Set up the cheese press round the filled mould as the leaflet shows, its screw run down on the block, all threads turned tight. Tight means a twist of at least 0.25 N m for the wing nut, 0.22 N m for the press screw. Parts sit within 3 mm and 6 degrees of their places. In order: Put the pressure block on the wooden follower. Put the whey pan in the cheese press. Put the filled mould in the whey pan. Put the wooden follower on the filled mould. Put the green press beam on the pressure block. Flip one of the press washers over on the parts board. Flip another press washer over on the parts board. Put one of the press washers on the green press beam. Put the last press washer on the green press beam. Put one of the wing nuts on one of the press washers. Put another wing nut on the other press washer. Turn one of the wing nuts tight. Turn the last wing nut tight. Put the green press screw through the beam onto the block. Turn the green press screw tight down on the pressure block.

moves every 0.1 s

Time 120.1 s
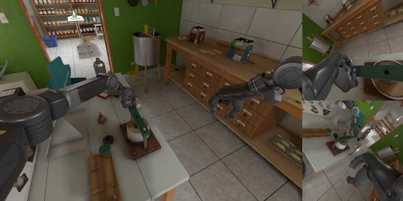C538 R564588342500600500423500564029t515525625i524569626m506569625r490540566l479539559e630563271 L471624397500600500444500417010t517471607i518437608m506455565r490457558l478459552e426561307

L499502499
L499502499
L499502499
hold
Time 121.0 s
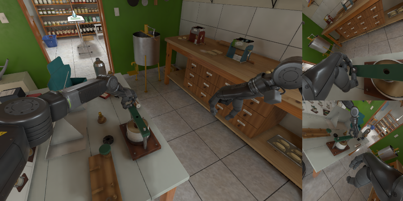C538 R564588342500600500423500564029t515525625i524569626m506569625r490540566l479539559e630563271 L471625397500600500444500417010t517471607i518437608m506455565r490457558l478459552e426562307

Lt500502500i500498500
Lt500503500i500497500
Lt499505500i499494500m500501504r500500502l500500502
Lt500503500m500500506l500500503
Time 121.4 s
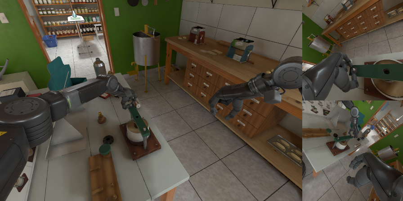C538 R564588342500600500423500564029t515525625i524569626m506569625r490540566l479539559e630563271 L471625397500600500444500417015t517474607i518434608m506456565r490458558l478459553e426562307

Lt500502499m500501507r500503504l500501503
Lm500500505r500501503
Lm500500504l501502503
Lr500500502l501501503
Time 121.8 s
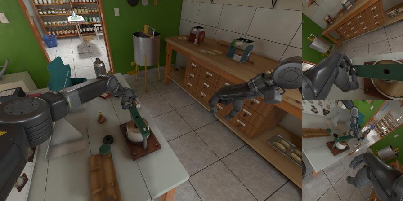C538 R564588342500600500423500564029t515525625i524569626m506569625r490540566l479539559e630563271 L471625397500600500444500417018t517476606i517430608m506456573r490459562l478461556e426562307

Lr500500502
Lr500500502l500500502
Lr500500502
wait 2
Rt500498500i499503500m500498499 Lr500501501
Rt500489501i498514502m499487491
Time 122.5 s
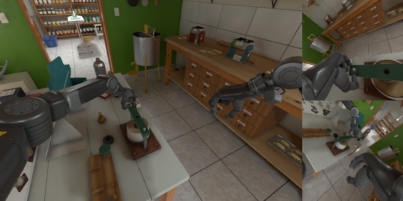C538 R564588342500600500423500564029t515525625i524569626m506569625r490540566l479539559e630563271 L471625397500600500444500417018t517476606i517430608m506456574r490459565l478461559e426562307

Rt500478501i496523501m499476474
Rt501473500i494529499m500478460
Rt501474498i495523497m501488462
Rt500483497i495514497m501499478
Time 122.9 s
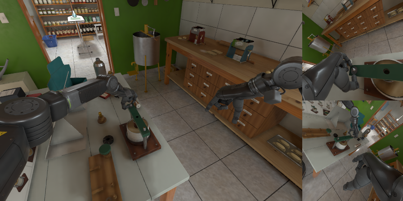C538 R564588342500600500423500564060t515496625i518601626m506543584r490540566l479539559e630563271 L471625397500600500444500417018t517476606i517430608m506456574r490460566l478461559e426562307

Rm500500490
hold
Rt500501500i500499500
R492503496t500507501i500494501 L499492498
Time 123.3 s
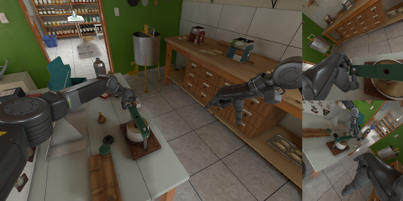C538 R564588342500600500423500564070t515489623i515604624m506543575r490540566l479539559e630563271 L471625397500600500444500417018t517476606i517430608m506456574r490460566l478461559e426562307

R482509492t500512501i500489501 L499483498
R470517486499499500500t500513500i500490500 L494472493500500499500
R462522483500498500500t500512495 L488467485e475474494
R456525481500498500500t500512488i500493491 L476466472
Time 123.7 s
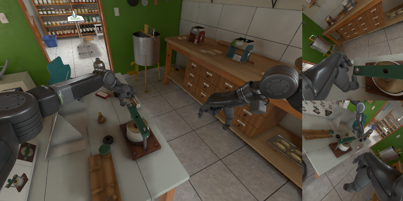C538 R554595338500600500422500563048t515504623i515590626m506543575r490540566l479539559e628566273 L469616394500600500444500417018t517476606i517430608m506456574r490460566l478461559e420555306

R455526480t500512484i500489484 L466470459
R456525480500499500500t501509487i501490483 L459476450
R456525480500498500500t500506493i501491490 L458479448e443477461
R456526481500498500500t500503497i500497496 L457480447e448481458
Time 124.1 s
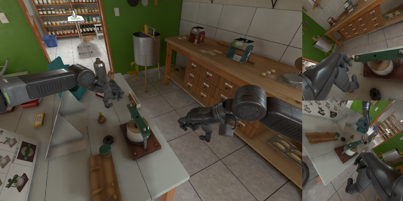C538 R536606330500600500421500561028t516517607i516577608m506543575r490540566l479539559e624573281 L455606377500600501444501417018t517476606i517430608m506456574r490460566l478461559e397544293

R458526481500498500500t500504499i500496499 L458482448e453488456
R458526481500498500500t500502499i500499499 L458482448e456493452
R457526481500498500500t500499500i500499500 L457481447e459496448
R457526481501498500500t500499500 L457482448
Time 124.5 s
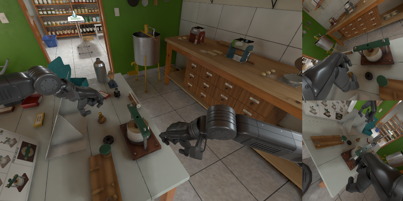C538 R519617323500600499419501559024t516520606i516574607m506543575r490540566l479539559e614583290 L439599356501600501445501417018t517476606i517430608m506456574r490460566l478461559e379540273

R457526481t500502500i500496500m500500498r500500499l500500499 L457481448
R458526480500498500500i500498500m500501500r500500501l501500500 L458482448
R458525481500498500500i500498500m500500499r499500500 L460482450
R458526481500498500500t501499500i500501500m500500501r500500501l500500501 L466485458
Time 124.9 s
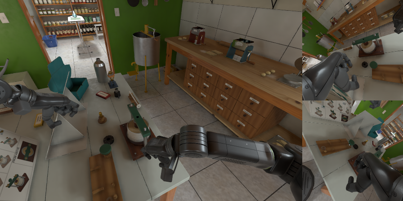C538 R502628316501600499418501557021t516521606i517572607m506544574r490540566l479539559e599595297 L422592336501600501445501417018t517476606i517430608m506456574r490460566l478461559e367544249

R459526482501498501500t500499500i500499500e461525508 L476488469
R459526482t501500500i500501500e461523506 L487493482
R459526482500498500500t500501500e459523503
R459526482500498500500e458523499
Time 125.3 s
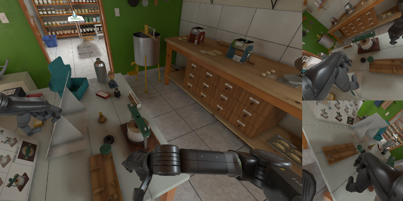C538 R485638309500600500416500555022t517521606i517572607m506543574r490540566l478539560e583604300 L415589327501600501444501417018t517476606i517430608m506456574r490460566l478461559e364548240

R459526482e459522496
R459526482500499501500e459520495
R459525481500498501500
R464522483 L501499499
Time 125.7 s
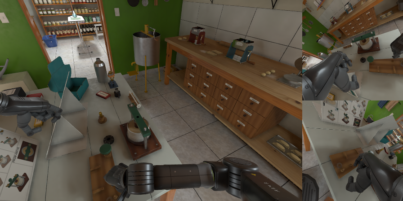C538 R468649301500600499415501553021t517521606i517573607m506543574r490540566l478539560e567612298 L415589327501600500444500417018t517476606i517430608m506456574r490460566l478461559e364547240

R472517487
R483511492
hold
hold
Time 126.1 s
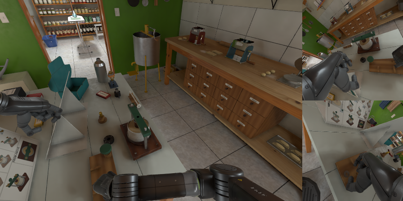C538 R460654298500600500415500552021t517521606i517573607m506543574r490540566l478539560e559616296 L415589327501600500444501417018t517476606i517430608m506456574r490460566l478461559e365547240

hold
hold
hold
hold
R502500501 L501499500
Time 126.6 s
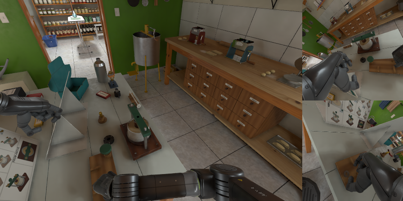C538 R460654298500600500415500552021t517521606i517573607m506543574r490540566l478539560e559616295 L415589327501600500444501417018t517476606i517430608m506456574r490460566l478461559e365547240

L502499501
hold
hold
hold
R502509500
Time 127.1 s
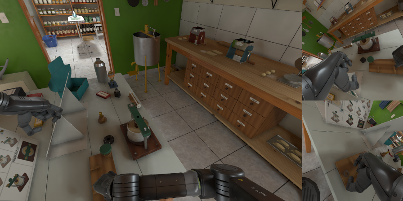C538 R460654298500600500415500552021t517521606i517573607m506543574r490540566l478539560e559616295 L415589328501600500444501417018t517476606i517430608m506456574r490460566l478461559e365547240

R503519501501500499500
R503526500
R501523500
R501515500
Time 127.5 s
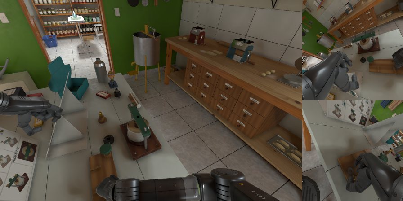C538 R460663298501600500415501552021t517521606i517573607m506543574r490540566l478539560e560618293 L415589328501600500444501417018t517476606i517430608m506456574r490460566l478461559e365547240

hold
hold
R501499499
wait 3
R501500500
hold
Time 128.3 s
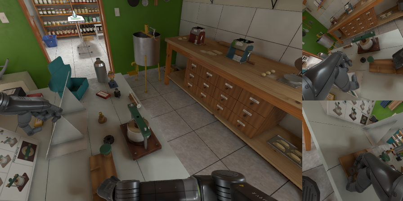C538 R460665298501600501415500552021t517521606i517573607m506543574r490540566l478539560e560619292 L415589328501600500444501417018t517476606i517430608m506456574r490460566l478461559e365547240

R501501500
R501501500
R501502500
Ri500500501
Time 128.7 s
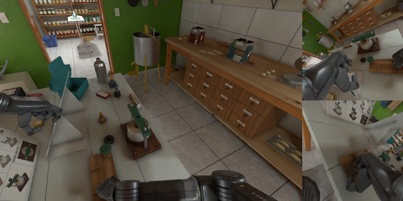C538 R460665298500600501415500552021t517521606i517572607m506543574r490540566l478539560e560619292 L415589328501600500444501417018t517476606i517430608m506456574r490460566l478461559e365547240

hold
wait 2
Rt500505500i500496501
hold
Rt501504500
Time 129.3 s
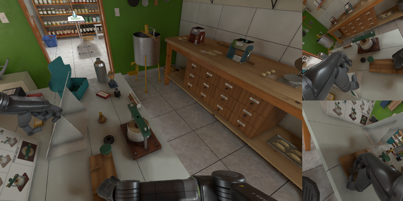C538 R460665299500600501415500552016t517525606i517569607m506543574r490540566l478539560e560619292 L415589328501600500444501417018t517476606i517430608m506456574r490460566l478461559e365547240

Rt501502500i501496500
Ri501496500
Rt500502500i500496500
Rt500503500i500496501
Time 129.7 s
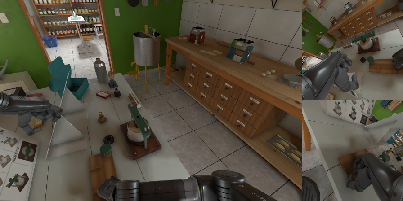C538 R460665298500600501415500552012t517527606i518565607m506543574r490540566l478539560e560619292 L415589328501600500444501417018t517476606i517430608m506456574r490460566l478461559e365547240

Ri500496501
Ri500496501
Rt500500499i500499499m500500499r500500499l500500499
Rt500503498i500497498m500500497r500500497l501500497
hold
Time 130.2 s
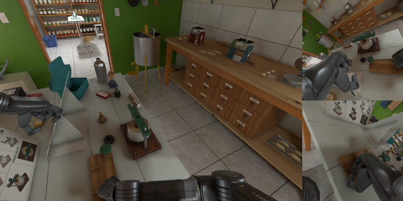C538 R460665298500600501415500552010t517528606i518564607m506543572r490540564l479539558e560619292 L415589328501600500444501417018t517476606i517430608m506456574r490460566l478461559e365547240

Rt500504499m500500497r500500497
Ri501496499m500500497r500500497l500500498
Rm500500497l500500498
Rm500500497r500500497l500500498
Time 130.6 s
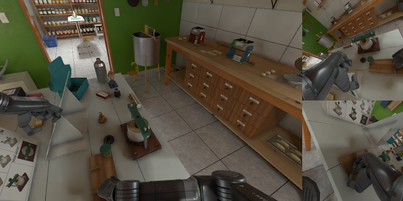C538 R460665299500600501415500552010t517529606i518565607m506543569r491540561l479539555e560619292 L415589328501600500444501417018t517476606i517430608m506456574r490460566l478461559e365547240

Rm500500497r500500497l500501498
hold
Rm500501498r499501498l500501498
R501499500
R501498500
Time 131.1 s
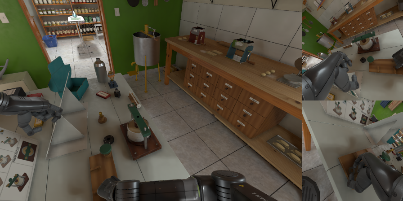C538 R460665298501600501415500552010t517529606i518565607m506544565r490541558l478541553e560619292 L415589328501600500444501417018t517476606i517430608m506456574r490460566l478461559e365547240

R501497499i500495499m500500499r500502499l500501499
R501494499
R501490500
R501489500
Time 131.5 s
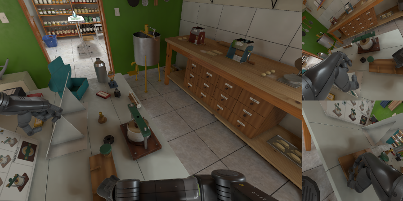C538 R461663298501600501415500552010t517529606i518564608m506544565r490542557l478542552e560619292 L415589328501600500444501417018t517476606i517430608m506456574r490460566l478461559e365547240

R500489500
R501489500
R501488500
R501489500
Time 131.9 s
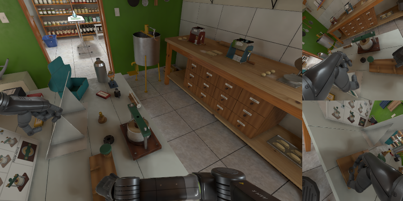C538 R461659298501600501415500552010t517529606i518564608m506544565r490542557l478542552e560618293 L415589328501600500444501417018t517476606i517430608m506456574r490460566l478461559e365547240

R501490500
hold
hold
hold
R505492507500500501500
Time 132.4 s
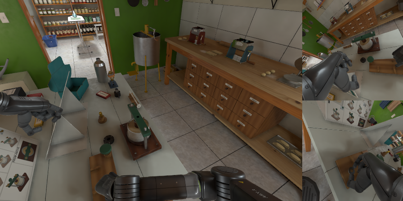C538 R461657298501600501415500552010t517529606i518564608m506544565r490542557l478542552e560617294 L415589328501600500444501417018t517476606i517430608m506456574r490460566l478461559e365547240

R510485516
R515478525499500501500
R518475529
R519472531e517479517
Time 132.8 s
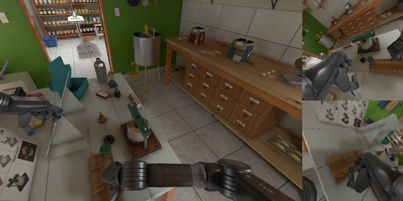C538 R465649307500600500415500552010t517529606i518564608m506544565r490542557l478542552e565612298 L415589328501600500444501417018t517476606i517430608m506456574r490460566l478461559e365547240

R519472531500501500500e516478516
R519471532e516478515
R519471531500501500500
R520472531
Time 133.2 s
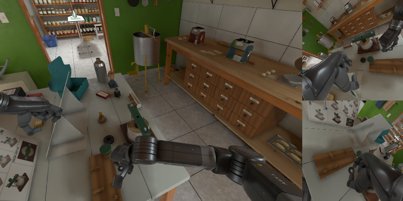C538 R473638320499600500415500553010t517529606i518564608m506544565r490542557l478542552e572604304 L415589327501600500444501417018t517476606i517430608m506456574r490460566l478461559e365547240

R520471531
R519472530500501500500
R519472531
R520472532
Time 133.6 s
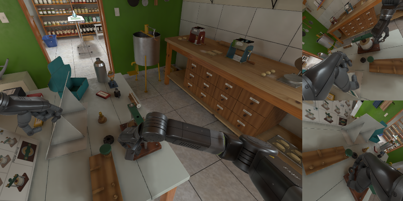C538 R480627332500600500416500554010t517529606i518564608m506544565r490542557l478542552e577596308 L415589327501600500444501417018t517476606i517430608m506456574r490460566l478461559e364547240

R520471532500501500500
R519472531
R519473530
R521475532
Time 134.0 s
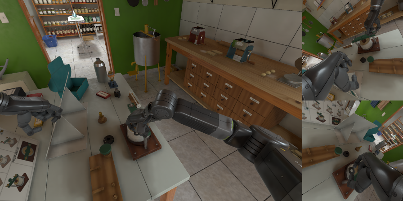C538 R487616345500600500416500555010t517529606i518564608m506544565r490542557l478542552e581588310 L415589327501600500444501417018t517476606i517430608m506456574r490460566l478461559e364547240

R521480532500501500500
R516494524
R510506515
R505509506
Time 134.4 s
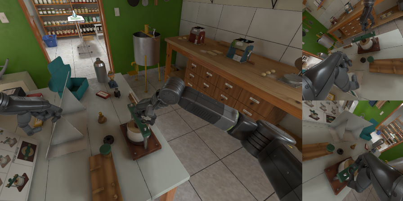C538 R494613355500600499417500555010t517529606i518564608m506544565r490542557l478542552e583585311 L415589327501600500444500417018t517476606i517430608m506456574r490460566l478461559e364547240

R502504501
R501500499t501502499i501495497
hold
hold
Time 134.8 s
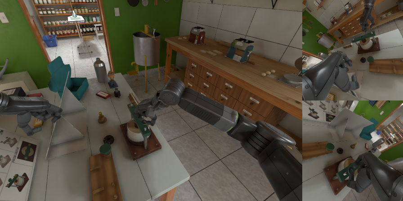C538 R494614356500600500417500555010t518529607i518564608m506544565r490542557l478542552e583586311 L415589327501600500444501417018t517476606i517430608m506456574r490460566l478461559e364547240

hold
hold
hold
R501499498
hold
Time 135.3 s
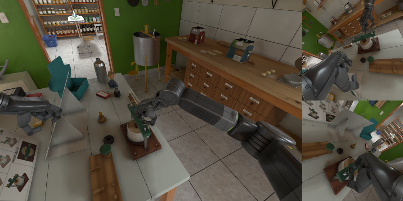C538 R494614356500600500417500555010t518529607i518564607m506544565r490542557l478542552e583586311 L415589327501600500444500417018t517476606i517430608m506456574r490460566l478461559e364547240

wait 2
R502500499
R502502499501500500500
R503504498
R502505498
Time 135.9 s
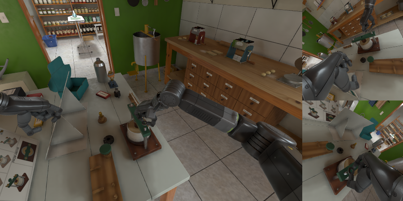C538 R494615356500600500417500555010t518529607i518564607m506544565r490542557l478542552e584586310 L415589327501600500444500417018t517476606i517430608m506456574r490460566l478461559e364547240

R502505499
R501505499
R501505499
R501505499
